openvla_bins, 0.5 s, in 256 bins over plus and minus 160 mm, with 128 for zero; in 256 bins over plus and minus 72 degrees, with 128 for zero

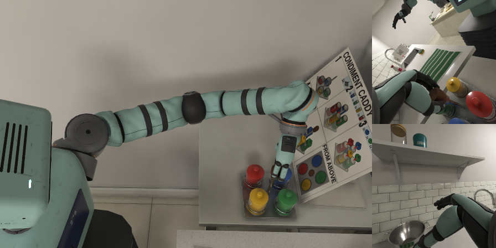R 80 353 390, 75 -3 66, 64 28 -72, 81, tips 13 -10 103, 18 89 104, 3 89 105. L 245 122 826, 2 64 77, 21 -76 62, 25, tips 13 -21 104, 21 -58 105, 5 -59 105. Base. Camera 874, -2 -63 -77

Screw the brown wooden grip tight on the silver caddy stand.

128 128 128 128 128 128 255 128 128 128 128 128 128 128 128 128 128 129 127 128 86 77 96 130 138 130 129 122 129 128 123 129 128 128 128
